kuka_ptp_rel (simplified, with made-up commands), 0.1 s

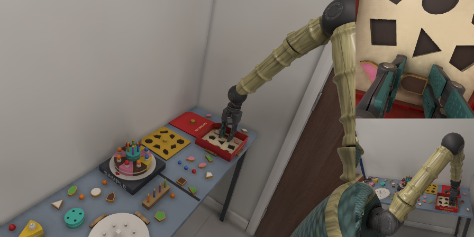R joints 149 29 -18 110 -25 -33 76, 615 -550 28, 1 0 -100, 100 7 1, 34. Torso joints 509. Base. Camera 225 387 714, 51 -67 -53, -75 -65 10

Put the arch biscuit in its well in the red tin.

GRIP(44.6)
